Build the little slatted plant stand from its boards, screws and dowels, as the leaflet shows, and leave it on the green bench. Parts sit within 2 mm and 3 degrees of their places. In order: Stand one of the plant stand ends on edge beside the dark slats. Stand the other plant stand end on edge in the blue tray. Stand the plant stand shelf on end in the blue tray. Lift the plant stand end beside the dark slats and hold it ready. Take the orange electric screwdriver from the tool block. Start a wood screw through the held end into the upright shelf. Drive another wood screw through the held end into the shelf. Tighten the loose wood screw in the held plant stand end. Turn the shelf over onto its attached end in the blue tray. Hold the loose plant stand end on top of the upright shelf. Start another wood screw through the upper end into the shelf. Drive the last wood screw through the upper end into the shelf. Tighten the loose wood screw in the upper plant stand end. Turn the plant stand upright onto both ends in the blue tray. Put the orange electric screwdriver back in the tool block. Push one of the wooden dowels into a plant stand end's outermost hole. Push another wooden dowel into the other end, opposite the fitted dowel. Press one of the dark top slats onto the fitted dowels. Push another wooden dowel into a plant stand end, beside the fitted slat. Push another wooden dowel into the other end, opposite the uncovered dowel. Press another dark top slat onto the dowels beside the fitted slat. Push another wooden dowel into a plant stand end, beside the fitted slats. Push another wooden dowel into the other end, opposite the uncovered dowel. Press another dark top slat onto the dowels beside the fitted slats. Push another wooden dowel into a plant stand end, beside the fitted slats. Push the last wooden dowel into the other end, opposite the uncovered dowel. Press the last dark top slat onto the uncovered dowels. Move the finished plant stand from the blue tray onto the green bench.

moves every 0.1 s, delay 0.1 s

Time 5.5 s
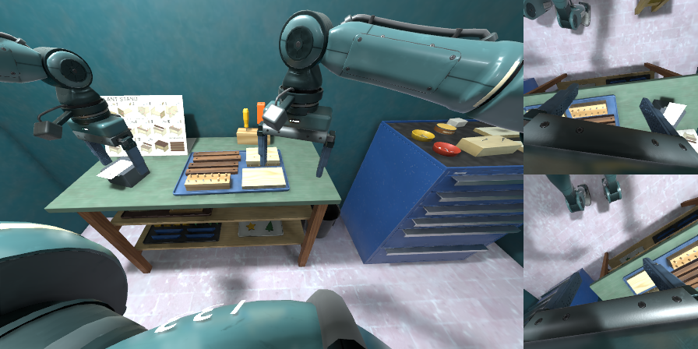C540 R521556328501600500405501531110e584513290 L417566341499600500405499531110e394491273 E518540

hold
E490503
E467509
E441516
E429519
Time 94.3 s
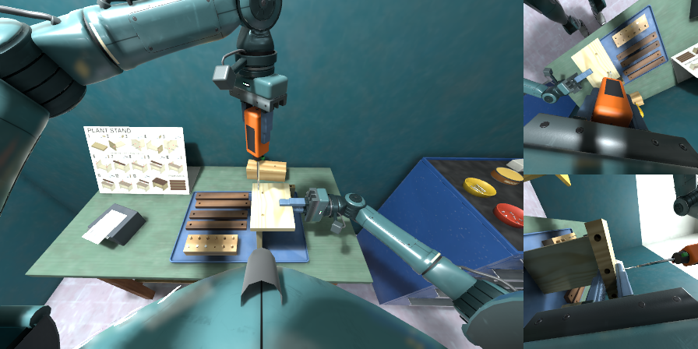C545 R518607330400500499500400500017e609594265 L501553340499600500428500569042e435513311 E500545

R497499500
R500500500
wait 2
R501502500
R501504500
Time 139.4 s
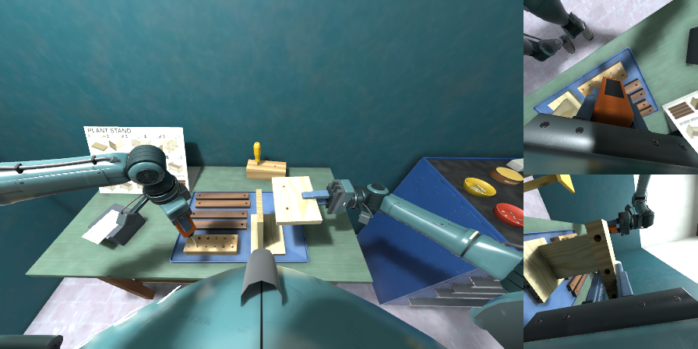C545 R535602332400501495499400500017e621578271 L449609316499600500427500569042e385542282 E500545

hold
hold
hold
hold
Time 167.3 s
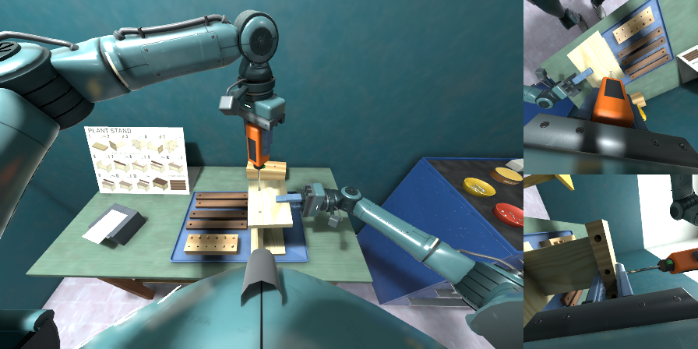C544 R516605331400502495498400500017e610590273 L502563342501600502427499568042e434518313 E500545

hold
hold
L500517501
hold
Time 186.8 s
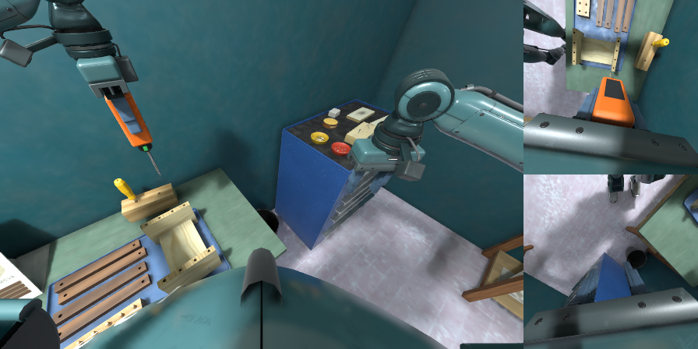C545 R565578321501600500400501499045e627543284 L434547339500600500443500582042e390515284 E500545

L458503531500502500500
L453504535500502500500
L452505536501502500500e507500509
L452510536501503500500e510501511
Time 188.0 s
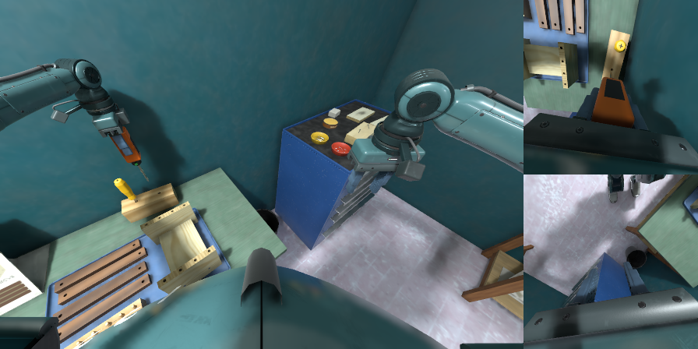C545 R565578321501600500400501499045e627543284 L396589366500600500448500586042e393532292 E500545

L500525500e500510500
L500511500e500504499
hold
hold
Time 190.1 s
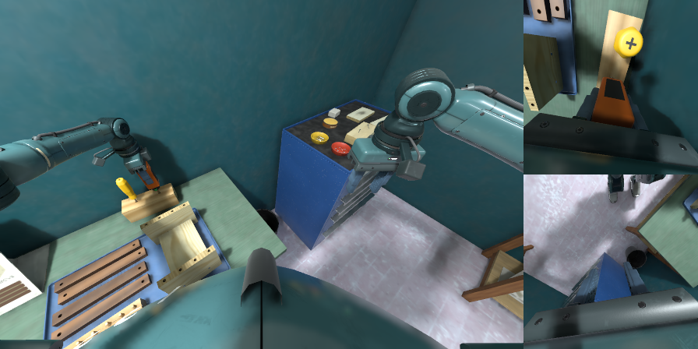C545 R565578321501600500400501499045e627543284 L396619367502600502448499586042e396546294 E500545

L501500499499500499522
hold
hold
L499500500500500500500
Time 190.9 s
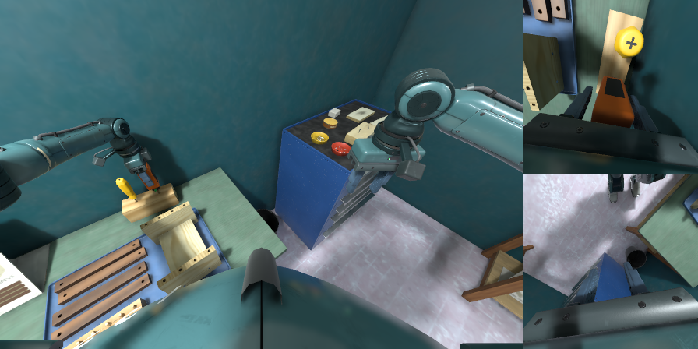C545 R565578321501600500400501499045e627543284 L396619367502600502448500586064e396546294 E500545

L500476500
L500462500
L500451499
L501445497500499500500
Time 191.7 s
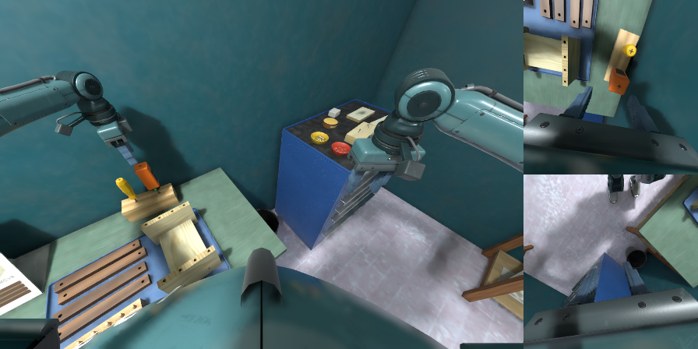C545 R565578321501600500400501499045e627544284 L399588360501600502435499576064e389532287 E500545

L520497448499467499500
L521496448499467500500
L521496448498468500500
L519497452498470499500
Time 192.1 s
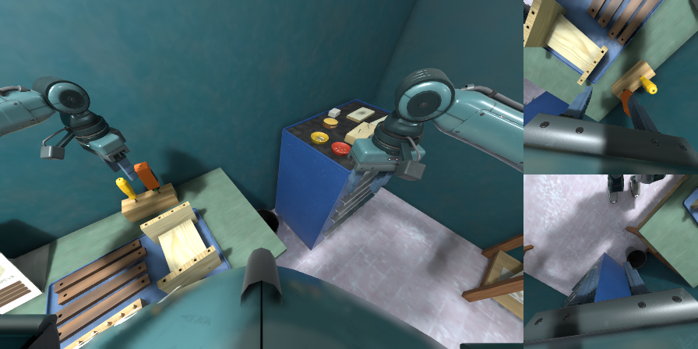C545 R565578321501600500400501499045e627543284 L410585335500600502405499532064e377532267 E500545

L517498457499473499500
L513499468499480500500
L509499479499487500500
L505500490499493499500
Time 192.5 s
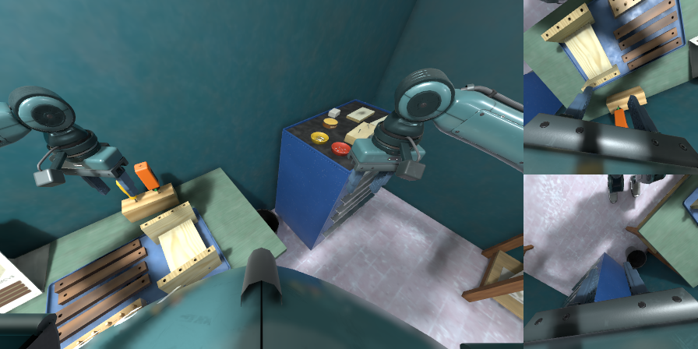C545 R565578321501600500400501499045e627543284 L416584321499600501400499501064e374533259 E500545

hold
hold
hold
hold
B500499506
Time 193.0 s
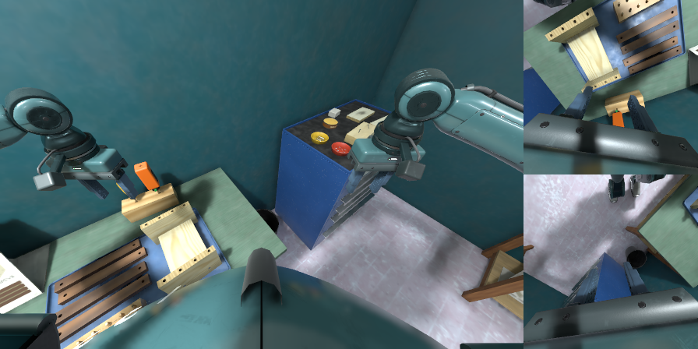C545 R565578321501600500400501499045e627543284 L416585320500600500400500499064e374533258 E500545

B500498518
B501497531
B502496542
B502496552
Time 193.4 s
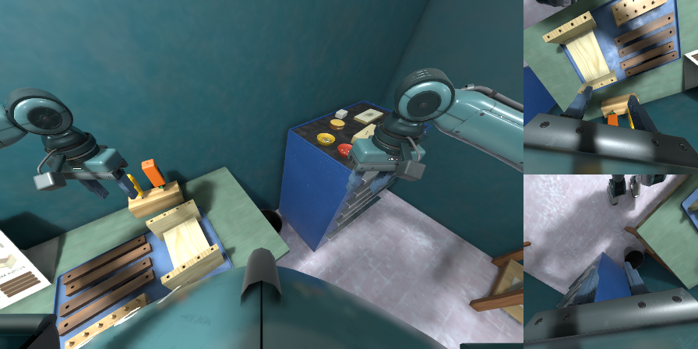C545 R565578321501600500400501499045e626543287 L416585320500600500400500499064e374533256 E500545

L500500500 B502495561
B502494568
B502493572
B502493575
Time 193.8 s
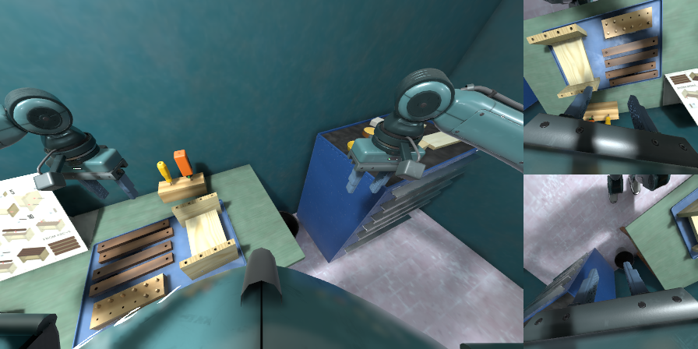C545 R565578321501600500400501499045e627543284 L416585320500600500400500499064e374533258 E500545

B502493575
B502493573
B502494569
B502495563
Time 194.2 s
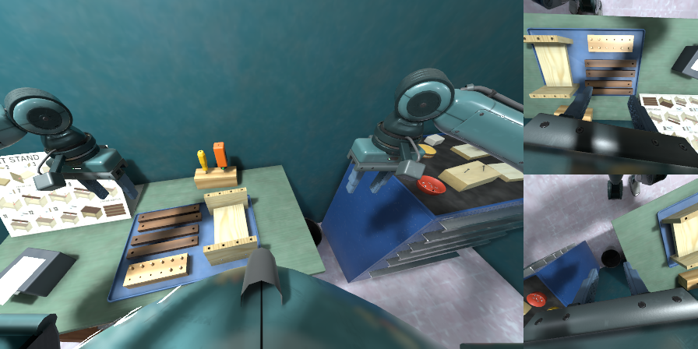C545 R565578321501600500400501499045e627543284 L416585320500600500400500499064e374533258 E500545

B502495555
B501496545
B501497533
B500498521
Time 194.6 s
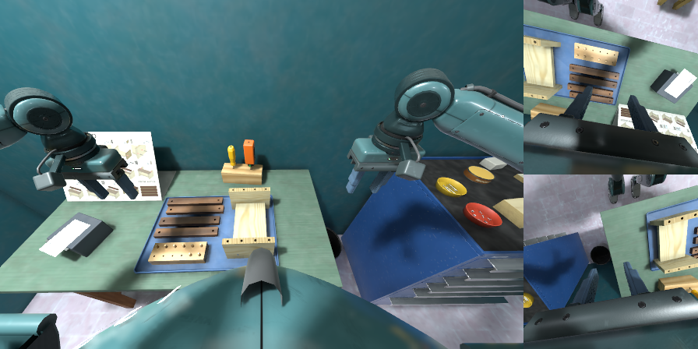C545 R565578321501600500400501499045e627543284 L416585320500600500400500499064e374533258 E500545

B500499510
hold
hold
hold
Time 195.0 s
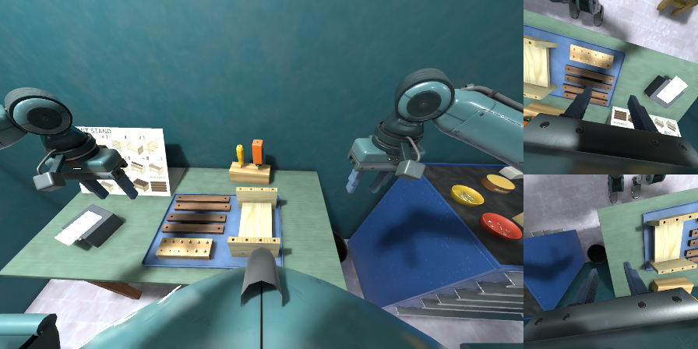C545 R565578321501600500400501499045e627543284 L416585320500600500400500499064e374533258 E500545

R500504500e500504500 L500504500e500504500
R500511500e500511500 L500511500e500511500
R500519500e500518500 L500519500e500518500
R500524500e500523500 L500524500e500522500
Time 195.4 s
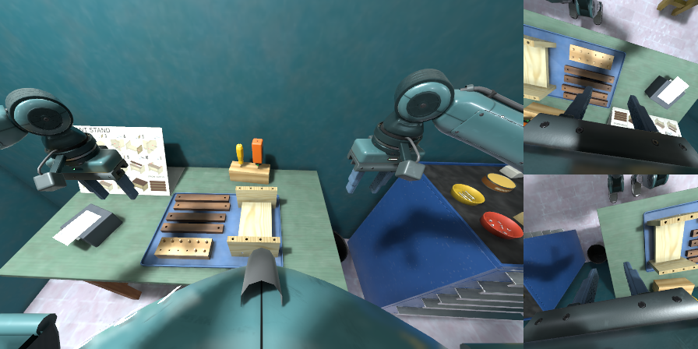C545 R565578321501600500400501499045e627543284 L416585320500600500400500499064e374533259 E500545

R500527500e500525499 L500527500e500524500
R500523500e500521499 L500523500e500521500
R500517500e500516500 L500517500e500516500
R500516500e500516501 L500516500e500516500
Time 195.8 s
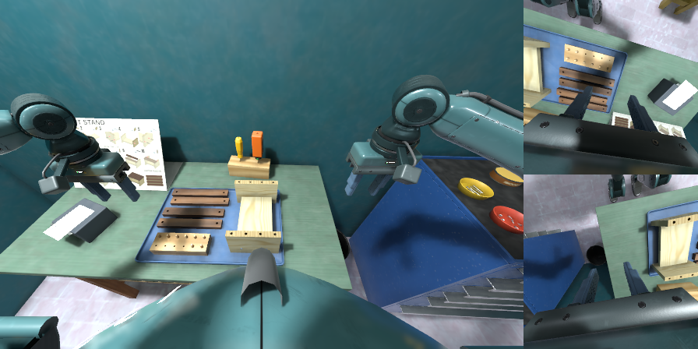C545 R565581321501600500400501499045e627545284 L416587320500600500400500499064e374535258 E500545

R500518500e500519501 L500518500e500520500
R500516500e499520501 L500516500e500521500
R500509500e499513501 L500509500e500514500
hold
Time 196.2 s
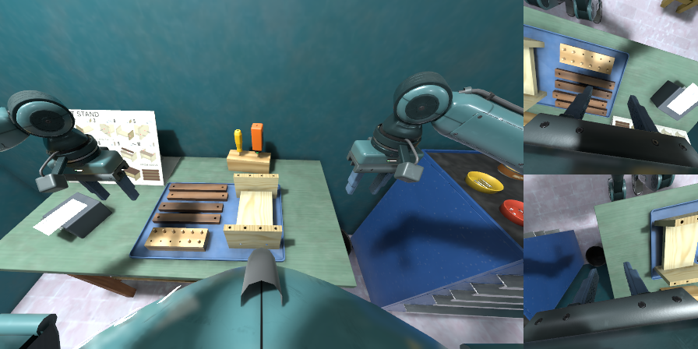C545 R565579321501600500400501499045e627544284 L416585320500600500400500499064e374534258 E500545

hold
hold
hold
L502501500500500500460
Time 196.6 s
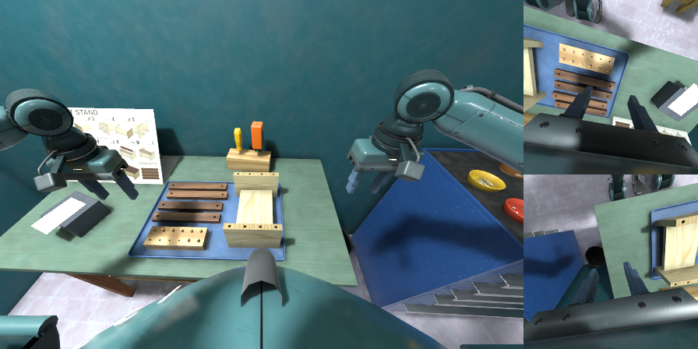C545 R565579321501600500400501499045e627544284 L416585320500600500400500499064e374534258 E500545

L510503498500500500460
L521505496500500500460
L534509494500501500466
L545512492
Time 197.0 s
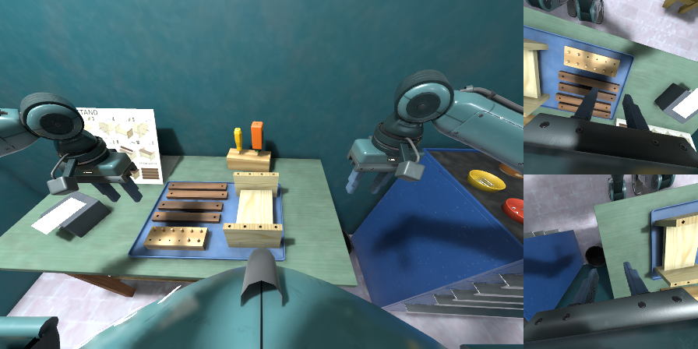C545 R565579321501600500400501499045e627544284 L423587319500600500400500499041e375534261 E500545

L551513491e513499532
L554514490500501499500e517497536
L554516490
L550521490
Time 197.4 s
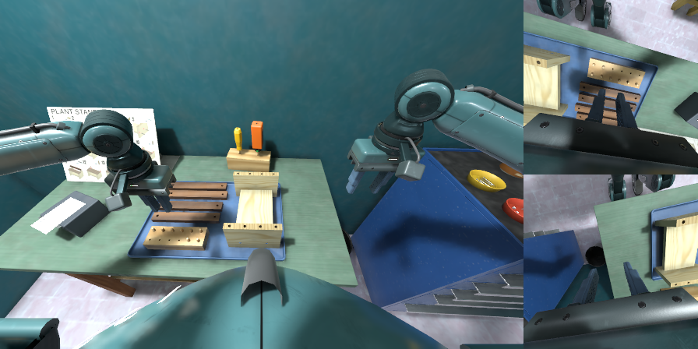C545 R565578321501600500400501499045e627544284 L448593315500600500400500500020e383533279 E500545

L538534491
L523544494500501499500
L505546497e506519506
L493543499e498515497
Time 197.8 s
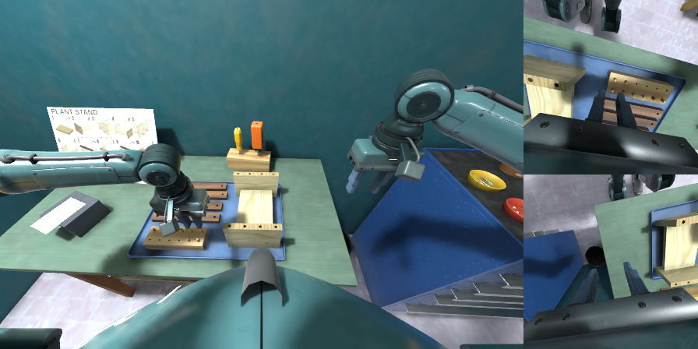C545 R565578321501600500400501499045e627544284 L460608312500600500400500501020e390539288 E500545

L490533500
L493521501
L496510501
L498504500
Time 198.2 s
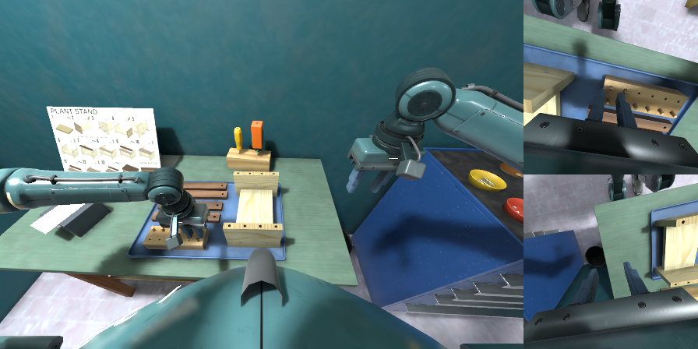C545 R565578321501600500400501499045e627544284 L456620312500600500400500501020e390544287 E500545

hold
hold
L501505499
L502510498
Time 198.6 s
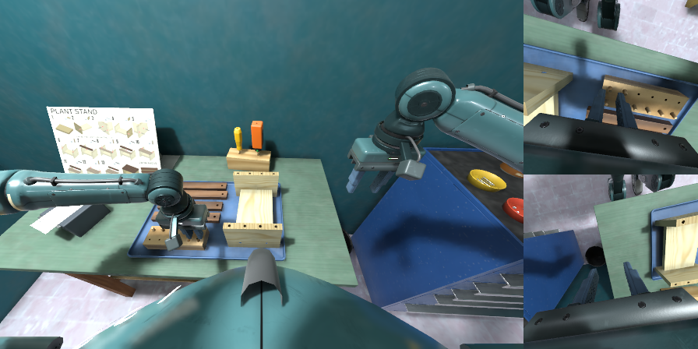C545 R565578321501600500400501499045e627544284 L456621312500600500400500501020e389544287 E500545

L502511498
L501509499
L500506500
hold
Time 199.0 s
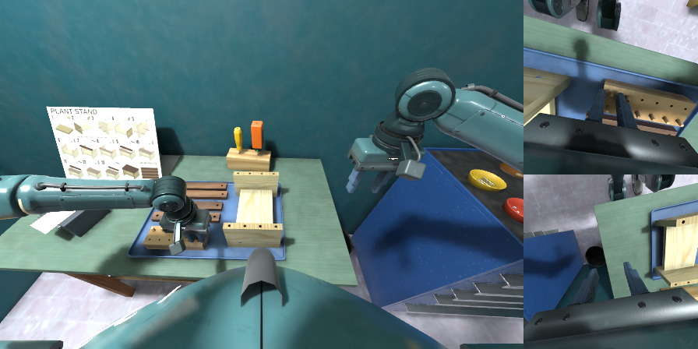C545 R565578321501600500400501499045e627544284 L456626311500600500400500501020e390547288 E500545

hold
hold
L500500500500500500480
hold
hold
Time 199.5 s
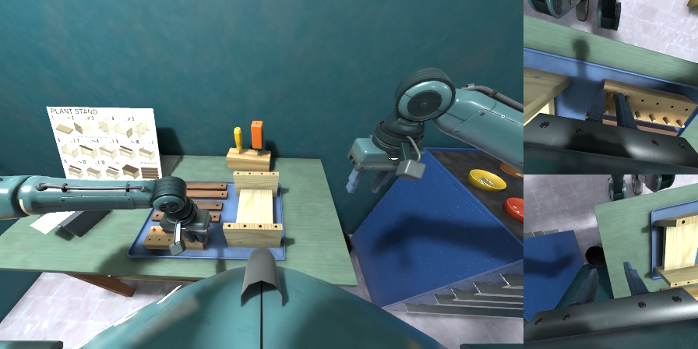C545 R565578321501600500400501499045e627544284 L456626312500600500400500501015e390547288 E500545

hold
hold
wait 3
L500489500
L500476500
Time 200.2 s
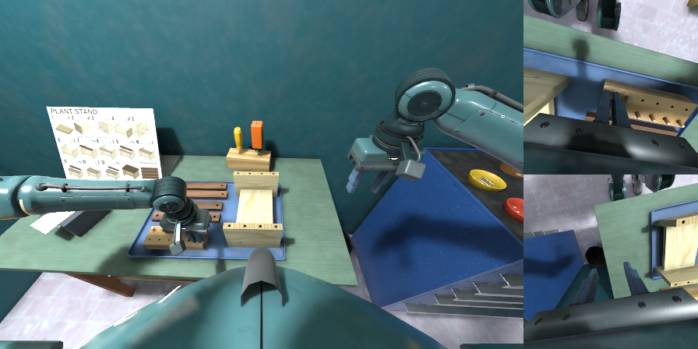C545 R565578321501600500400501499045e627544284 L456626312500600500400500501006e390547288 E500545

L500463500
L500455500
L503449504e499475501
L509447508
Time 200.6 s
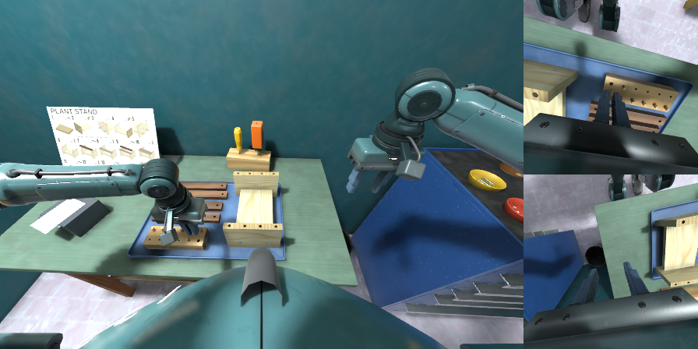C545 R565578321501600500400501499045e627544284 L457611312500600501400500501006e388541286 E500545

L522457519
L535473530
L543488537
L545497539
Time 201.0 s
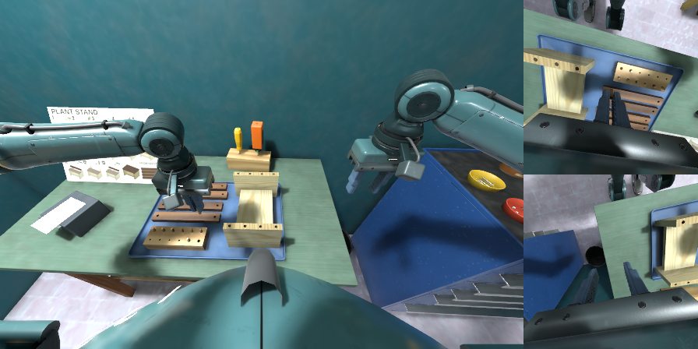C545 R565578321501600500400501499045e627544284 L466593320500600500400500501006e396532295 E500545

L546500540e549497531
L546501540
L546501540
L546501540
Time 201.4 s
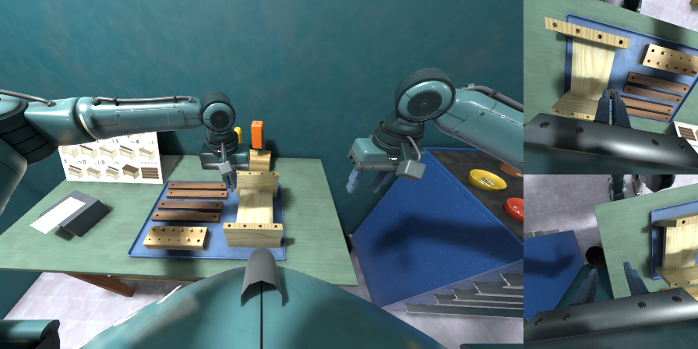C545 R565578321501600500400501499045e627543284 L485591338500600500400500501006e417531309 E500545

L545501540
L545502539
L541506536
L534511531501500500500
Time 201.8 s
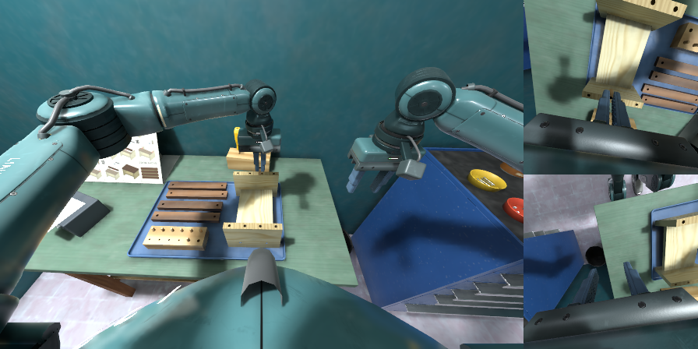C545 R565578321501600500400501499045e627543284 L507591357500600499400500501006e449534316 E500545

L520517519
L507519508e514507499
L499514502
hold
